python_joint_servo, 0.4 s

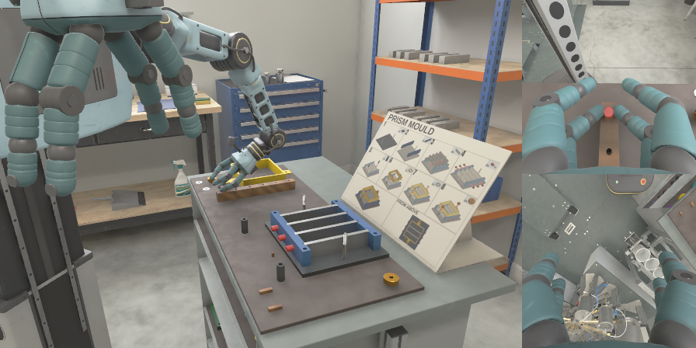R joints -43 132 60 104 -59 90 138, 428 -195 455, 0 0 -100, 0 100 0, 112, tips 19 -66 131, 19 66 131, -19 66 131, -19 -66 131. L joints 47 81 -132 59 -35 79 79, 13 535 69, -57 -59 -57, -72 70 0, 29, tips 18 22 131, 19 -23 131, -19 -13 129, -19 12 129. Torso joints 890. Base. Camera 658 -402 539, -44 82 -37, 89 46 -3
right.servo_j([-0.754, 2.312, 1.043, 1.819, -1.028, 1.563, 2.417])
right.gripper.move(0.112)
right.move_thumb(0.019, -0.066, 0.131)
right.move_index(0.019, 0.066, 0.131)
right.move_middle(-0.019, 0.066, 0.131)
right.move_ring(-0.019, -0.066, 0.131)
left.servo_j([0.828, 1.412, -2.302, 1.024, -0.615, 1.371, 1.386])
left.gripper.move(0.029)
left.move_thumb(0.018, 0.022, 0.131)
left.move_index(0.019, -0.023, 0.131)
left.move_middle(-0.019, -0.013, 0.129)
left.move_ring(-0.019, 0.012, 0.129)
torso.move(0.890)
base.move(0.000, 0.000, 0.000)

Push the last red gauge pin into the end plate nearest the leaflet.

right.servo_j([-0.753, 2.311, 1.043, 1.821, -1.029, 1.563, 2.417])
left.servo_j([0.975, 1.630, -2.199, 1.221, -0.860, 1.448, 1.488])
left.move_thumb(0.018, 0.023, 0.131)
left.move_middle(-0.019, 0.000, 0.123)
left.move_ring(-0.019, -0.001, 0.123)
